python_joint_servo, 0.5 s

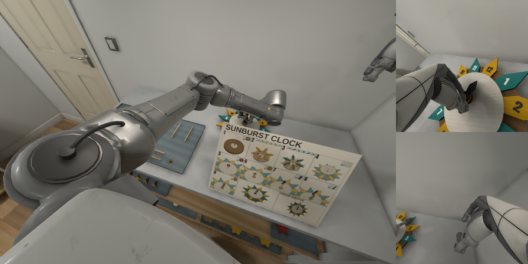R joints 99 53 -74 71 -98 71 -129, 758 -133 1264, 1 14 -99, 99 -10 0, 17, tips 16 28 122, 18 74 124, 7 47 80, -11 44 72. L joints 77 26 -90 68 61 -95 137, 757 168 913, 1 0 -100, -25 -97 0, 0, tips 18 -42 120, 20 -58 121, 7 -47 75, -11 -44 67. Torso joints 787. Base. Head 35 48. Camera 119 43 1484, 54 38 -75, 57 -82 0
right.servo_j([1.735, 0.921, -1.300, 1.247, -1.711, 1.236, -2.243])
right.gripper.move(0.017)
right.move_thumb(0.016, 0.028, 0.122)
right.move_index(0.018, 0.074, 0.124)
right.move_middle(0.007, 0.047, 0.080)
right.move_ring(-0.011, 0.044, 0.072)
left.servo_j([1.336, 0.455, -1.572, 1.186, 1.065, -1.657, 2.399])
left.gripper.move(0.000)
left.move_thumb(0.018, -0.042, 0.120)
left.move_index(0.020, -0.058, 0.121)
left.move_middle(0.007, -0.047, 0.075)
left.move_ring(-0.011, -0.044, 0.067)
torso.move(0.787)
base.move(0.000, 0.000, 0.000)
head.move(0.611, 0.841)

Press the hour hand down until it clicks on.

right.servo_j([1.736, 0.920, -1.299, 1.243, -1.710, 1.237, -2.246])
right.move_index(0.017, 0.073, 0.123)
right.move_middle(0.006, 0.047, 0.080)
right.move_ring(-0.011, 0.043, 0.072)
left.servo_j([1.334, 0.452, -1.570, 1.180, 1.069, -1.659, 2.392])
left.move_thumb(0.019, -0.052, 0.118)
left.move_index(0.021, -0.050, 0.118)
left.move_middle(0.007, -0.047, 0.069)
left.move_ring(-0.011, -0.046, 0.061)
head.move(0.613, 0.841)
